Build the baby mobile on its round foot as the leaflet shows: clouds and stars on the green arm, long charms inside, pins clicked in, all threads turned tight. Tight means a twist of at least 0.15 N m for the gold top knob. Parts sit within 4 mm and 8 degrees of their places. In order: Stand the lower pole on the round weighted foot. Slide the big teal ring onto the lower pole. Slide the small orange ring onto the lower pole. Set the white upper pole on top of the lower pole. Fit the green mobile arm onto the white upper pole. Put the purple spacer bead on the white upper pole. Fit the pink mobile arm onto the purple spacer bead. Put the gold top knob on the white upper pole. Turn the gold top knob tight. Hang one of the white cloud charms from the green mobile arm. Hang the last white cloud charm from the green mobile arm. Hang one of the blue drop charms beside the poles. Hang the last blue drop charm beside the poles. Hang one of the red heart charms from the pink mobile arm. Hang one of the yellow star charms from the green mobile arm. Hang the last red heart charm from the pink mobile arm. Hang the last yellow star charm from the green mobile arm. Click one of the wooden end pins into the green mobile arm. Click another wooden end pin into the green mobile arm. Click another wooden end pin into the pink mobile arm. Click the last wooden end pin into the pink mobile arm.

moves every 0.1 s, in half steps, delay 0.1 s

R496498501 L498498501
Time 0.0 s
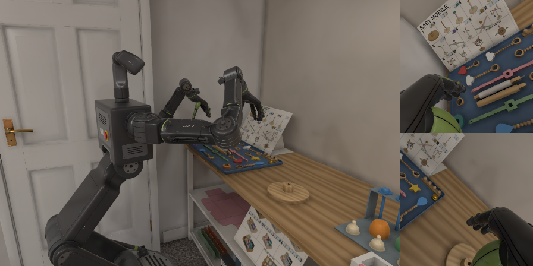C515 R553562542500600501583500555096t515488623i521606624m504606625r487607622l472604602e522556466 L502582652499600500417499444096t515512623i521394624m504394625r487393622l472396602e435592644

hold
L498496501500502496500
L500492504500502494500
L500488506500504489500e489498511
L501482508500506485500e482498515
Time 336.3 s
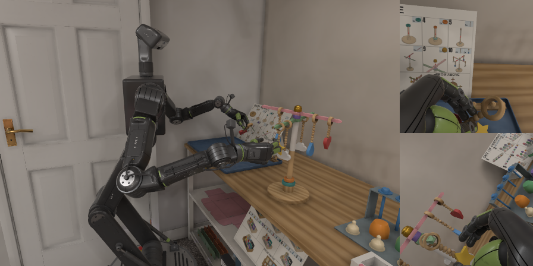C515 R561568478546500589588508454030t515524625i524569626m506569625r490540566l478539559e446595450 L568595634535573442419493442005t515464625i524444626m506443626r490458556l478458551e462585668

L483454386474498482500
L482454389476500482500
L482454389476502482500
L482450389475504480500e512538437
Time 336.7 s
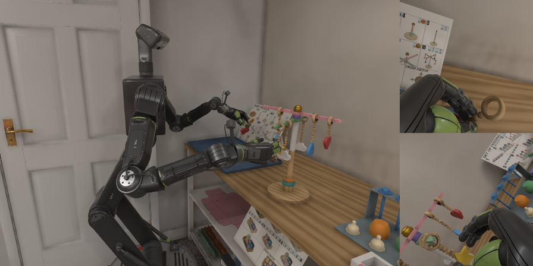C515 R561568478546500589588508454030t515524625i524569626m506569625r490540566l478539559e446595450 L565584609545556430419493442005t515464625i524444626m506443626r490457556l478458551e463594657

L483448391475506480500e513534435
L486448392475506480500e515532428
L488446393475508480500
L489446395472512479500
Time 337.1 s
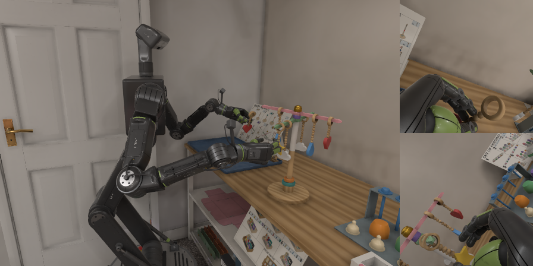C515 R561568478546500589588508454030t515524625i524569626m506569625r490540566l478539559e446594450 L563572584549534420416495446005t515464625i524444626m506443626r490457556l478458551e466602642

L491444394470514478500e518512441
L495448399470514479500e530494473
L505464421480510486500e538482494
L515480445488506492500e538480498
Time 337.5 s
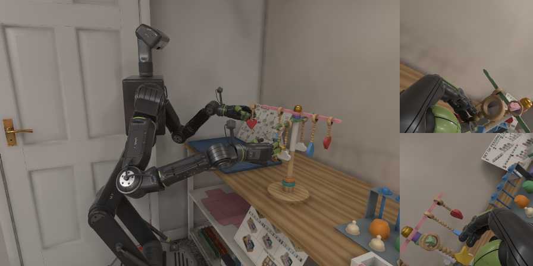C515 R561568478546500589588508454030t515524625i524569626m506569625r490540566l478539559e446595450 L562560561544510411410498456005t515464625i524444626m506443626r490457556l478458551e471605630

L513492473e523486499
Le508496499
hold
hold
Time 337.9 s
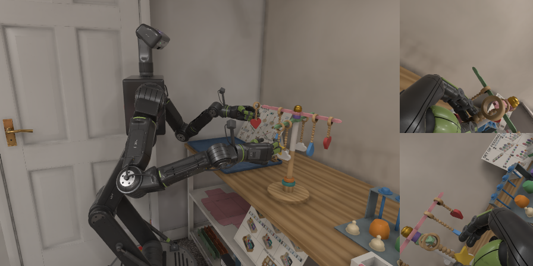C515 R561568478546500589588508454030t515524625i524569626m506569625r490540566l478539559e446594450 L564559555543506410410499457005t515464625i524444626m506443626r490457556l478458551e476602630

hold
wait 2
L498498505
hold
hold
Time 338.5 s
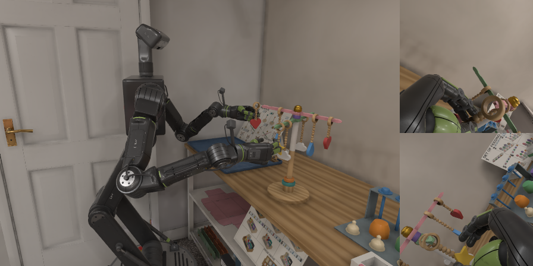C515 R561568478546500589588508454030t515524625i524569626m506569625r490540566l478539559e446594450 L564559556543506410410499457005t515464625i524444626m506443626r490457556l478458551e476602630

hold
L510498492498500505500e517488500
L523496482498500507500e533478498
R498498501 L528496478500500504500e534482489
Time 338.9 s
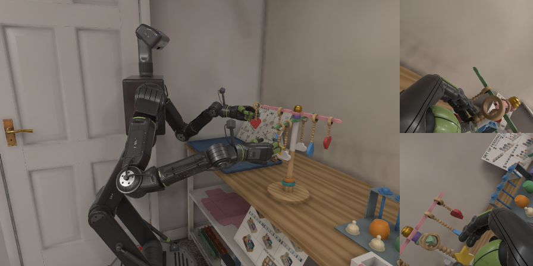C515 R561568478546500589588508454030t515524625i524569626m506569625r490540566l478539559e446594450 L565559555543506410410497457005t515464625i524444626m506443626r490457556l478458551e477601630

L525498477e525490477
L527498470e524492467
L529498465e524490463
L524506473e516494470
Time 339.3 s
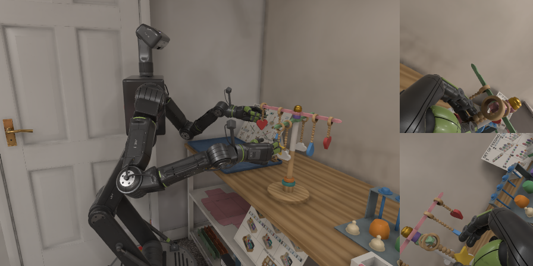C515 R561568478546500589588508454030t515524625i524569626m506569625r490540566l478539559e446594450 L572559549543507410410495457005t515464625i524444626m506443626r490457556l478458551e484598626

L514510486e506498483
L503508497e501500491
L498502501e500500496
hold
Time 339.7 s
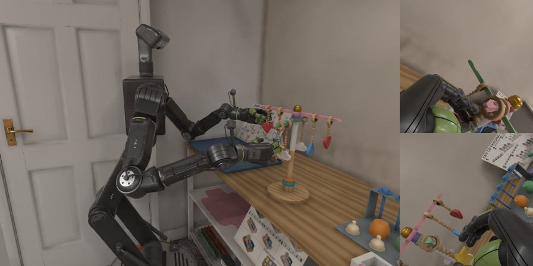C515 R561568478546500589588508454030t515524625i524569626m506569625r490540566l478539559e445594450 L576561545543507410410495457005t515464625i524444626m506443626r490457556l478458551e485597622

hold
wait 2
Lt501493498i499503499m500503499
Lt499500500i500501500m500501500
Lt500502500i500498500m500498500
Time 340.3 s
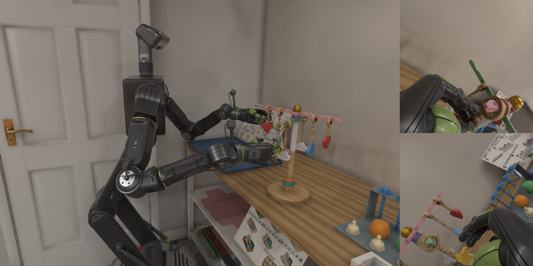C515 R561568478546500589588508454030t515524625i524569626m506569625r490540566l478539559e445594450 L576561545543507410410495457005t515464625i524444626m506443626r490457556l478458551e485597622

Lt500504500i500496500m500496500
Lt500509499i501489499m500490499r500501502l500501501
Lt500511499i500488500m500489499r500502506l501502505
Lt500507500i500492500r500501505l500501503
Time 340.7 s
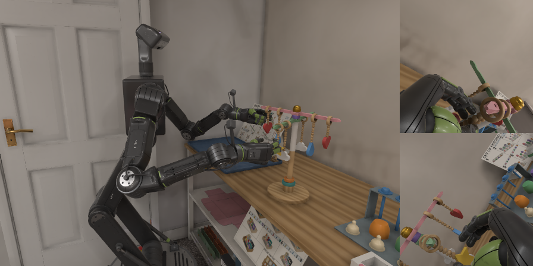C515 R561568478546500589588508454030t515524625i524569626m506569625r490540566l478539559e445594450 L576561545543507410410495457016t515469625i524439625m506438626r490458556l478458551e485597622

Lm500497500l501501505
Lr500500502l501501504
Lr500500502
Lr500500502l500500502
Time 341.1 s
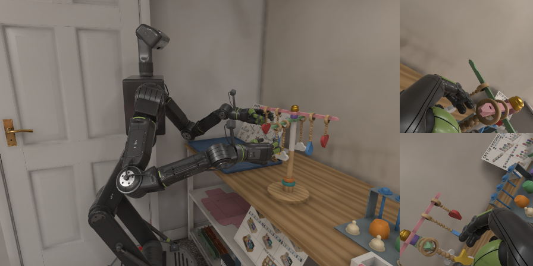C515 R561568478546500589588508454030t515524625i524569626m506569625r490540566l478539559e445594450 L576561545543507410410495457030t514476625i524431625m506430625r490459562l479460557e485597622

Lr500500502
Lr500500502l500500501
Lr500500502
hold
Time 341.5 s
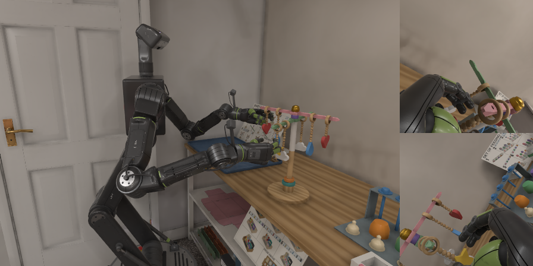C515 R561568478546500589588508454030t515524625i524569626m506569625r490540566l478539559e445594450 L576561545543507410410495457030t514476625i524431625m506430625r490459565l478461559e485597622

Lr500501501
hold
L496496501
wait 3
L483496528
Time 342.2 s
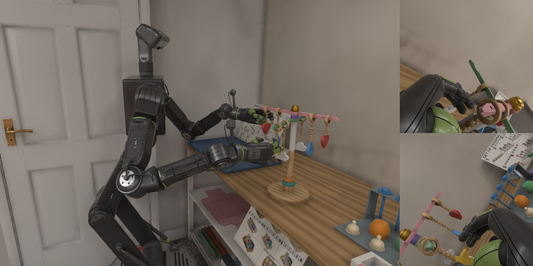C515 R561568478546500589588508454030t515524625i524569626m506569625r490540566l478539559e445594450 L576561545543507410410495457030t514476625i524431625m506430625r490460566l478461559e485597622

L465496554
L441502575504502500500
L431516581513506501500e454496602
L463550575533514502500e476458625
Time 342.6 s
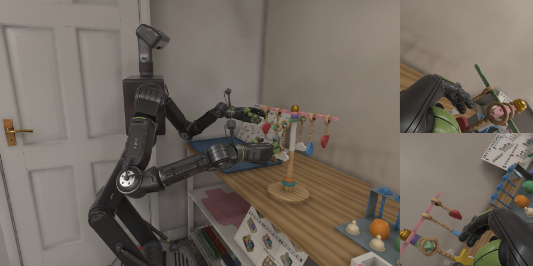C515 R561568478546500589588508454030t515524625i524569626m506569625r490540566l478539559e445594450 L569561554542508410410496457030t514476625i524431625m506430625r490460566l478461559e480599631

L503584568552524501500
L523596568561530502500
L524594572563532501500
L518586579563534501500
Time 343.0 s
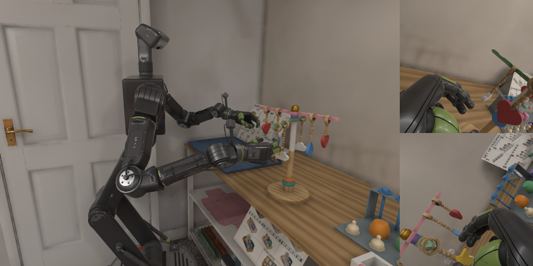C515 R561568478546500589588508454030t515524625i524569626m506569625r490540566l478539559e446594450 L565578569528539412404506472030t514476625i524431625m506431625r490460566l478461559e478585657

L511576584561534502500
L503566589558538501500
L497560591556542502500
L492552594554546500500
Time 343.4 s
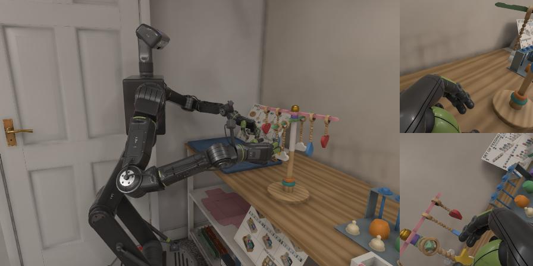C515 R561568478546500589588508454030t515524625i524569626m506569625r490540566l478539559e445594450 L567597587506574433401511503030t514476625i524431625m506431625r490460566l478461559e482563670

L485544592549550500500
L476536593545554500500
L470528593541558501500
L466520593535562501500
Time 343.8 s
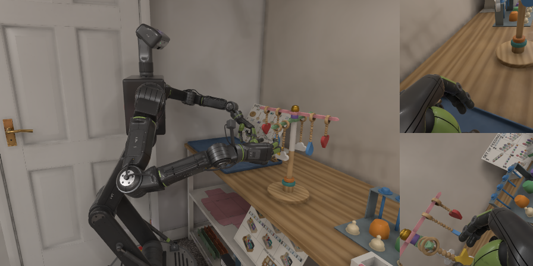C515 R561568478546500589588508454030t515524625i524569626m506569625r490540566l478539559e445594450 L564608609488593466409503541030t514476625i524431625m506431625r490460566l478461559e482556673

L464516589530562501500
L466512578523554499500
L471506558517542500500
L483502533509524501500
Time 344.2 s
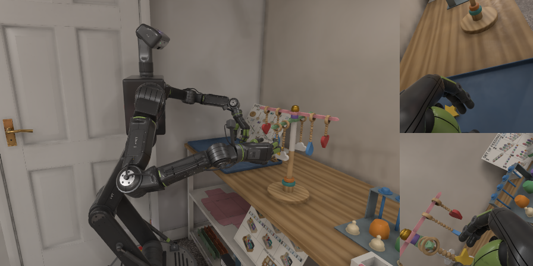C515 R561568478546500589588508454030t515524625i524569626m506569625r490540566l478539559e445594450 L556613629479598495435490575030t514476625i524431625m506431625r490460566l478461559e482554674

hold
L498498501502502499500
hold
B500500499
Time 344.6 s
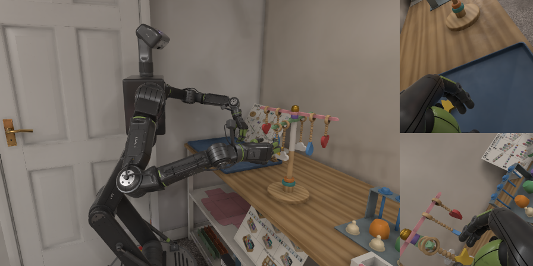C515 R561568478546500589588508454030t515524625i524569626m506569625r490540566l478539559e445594450 L554613634479598502444486581030t514476625i524431625m506431625r490460566l478461559e482554674

B501501492
B504502479
B507503465
B510505452
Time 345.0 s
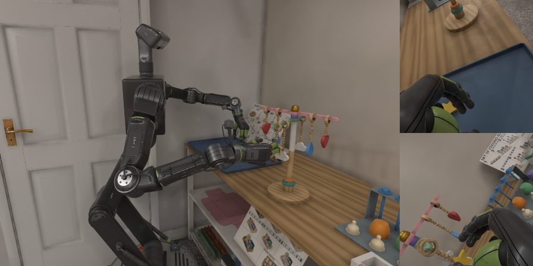C515 R559568475549500587587508452030t515524625i524569626m506569625r490540566l478539559e443594450 L557613631479598503446486583030t514476625i524431625m506431625r490460566l478461559e486554673

B512506441
B513506433
B514506429
B514506428
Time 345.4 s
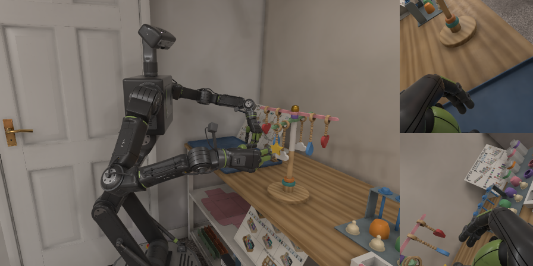C515 R549568458563500578578508437030t515524625i524569626m506569625r490540566l478539559e430594453 L573613611479598506461486591030t514476625i524431625m506431625r490460566l478461559e510554665

B513506430
B512506435
B511505444
B509504455
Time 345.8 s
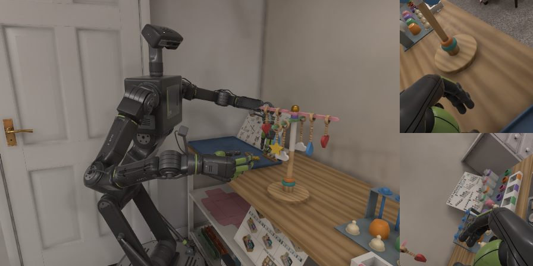C515 R531568439578500563563508423030t515524625i524569626m506569625r490540566l478539559e414594459 L587613584481598510481486597030t514476625i524431625m506431625r490460566l478461559e537554650

B506503468
B503502483
hold
hold
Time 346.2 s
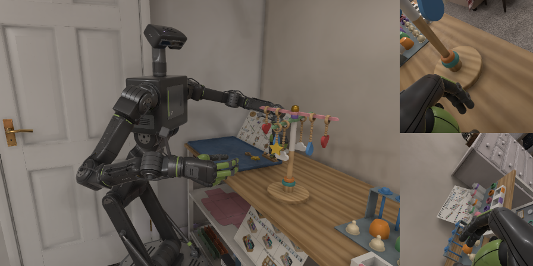C515 R521568431584500555554508416030t515524625i524569626m506569625r490540566l478539559e406594464 L592613570482598512491486599030t514476625i524431625m506431625r490460566l478461559e548554641

hold
hold
hold
L490502536497518499500t501494499i499502500m500502500
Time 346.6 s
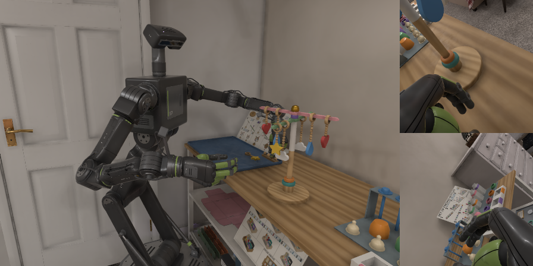C515 R521568431584500555555508417030t515524625i524569626m506569625r490540566l478539559e407594464 L592613570483598512491486599030t514476625i524431625m506431625r490460566l478461559e548554641

L481504572492538497500t502481495i499509498m499508497r500499498l500500498
L476508598490550497500t501493498i500503499m500503499r500499500l501500500
L474508609490558497500t501484495i499508498m500508498r500500498l501500499
L475510613490560497500t500502501i500500501m500500501r500500501l500500501
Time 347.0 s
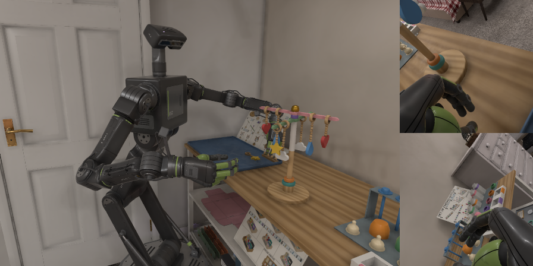C515 R521568431584500555555508417030t515524625i524569626m506569625r490540566l478539559e407594464 L589614583487598512514490599012t516463622i523437624m506436623r490459565l479461558e545555648

L475512611490562497500t501491498i499506499m500505499r500500498l500500498
L477510610490562497500t499513504i501496502m500496502r500500501l500500501
L479510611490562497500i501496501e483488524
L479512611490560497500i501495501r500500502
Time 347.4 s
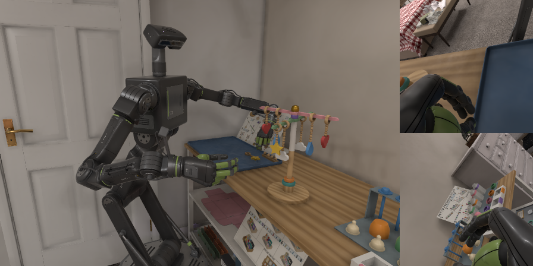C515 R521568431584500555555508417030t515524625i524569626m506569625r490540566l478539559e407594464 L584617607494600508556497582006t516460622i523440624m506439624r490460564l479461558e540554655

L480512609490560497500
L483524599492556497500t500501500
L486536580495546498500
L490548547497528499500
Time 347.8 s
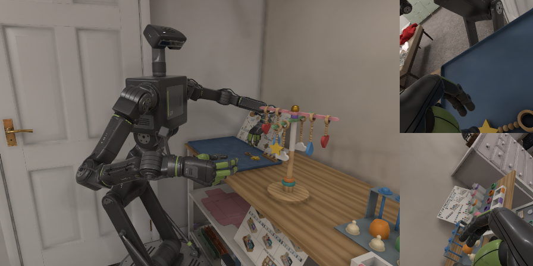C515 R521568432584500555555508417030t515524625i524569626m506569625r490540566l478539559e407595463 L580621630499600501586500551022t515472625i524435625m506435625r490460566l479461559e537553659

L497550514
L498532501
hold
L498498501
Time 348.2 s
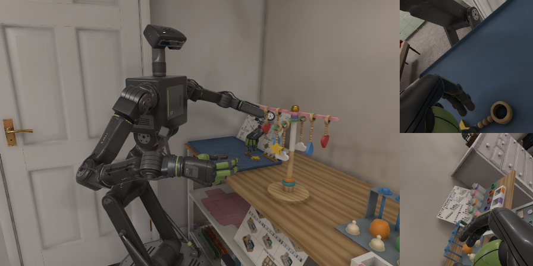C515 R521568431584500555554508417030t515524625i524569626m506569625r490540566l478539559e407595463 L579630636499600499592501540022t515471625i524435625m506435625r490460566l479461559e537557657

hold
L498502501
L500516500
L500532500502500499500
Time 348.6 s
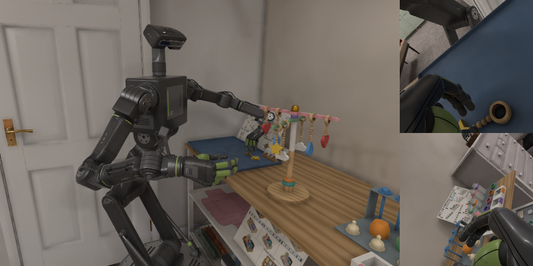C515 R521568432584500555555508417030t515524625i524569626m506569625r490540566l478539559e407595463 L579631636499600500592501540022t515471625i524435625m506435625r490460566l479461559e537557657

L497536499
L497532499
L498518501
hold
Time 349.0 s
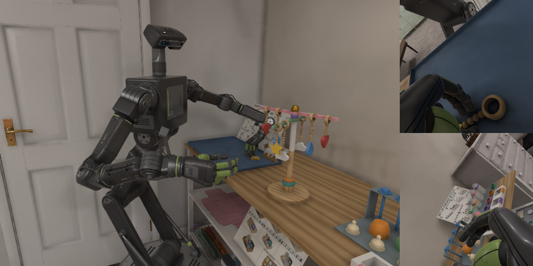C515 R521568431584500555554508417030t515524625i524569626m506569625r490540566l478539559e407595463 L579638636499600500592500540022t515471625i524435625m506435625r490460566l479461559e538560654

hold
hold
Lt500501500
hold
L497498499
L499498496
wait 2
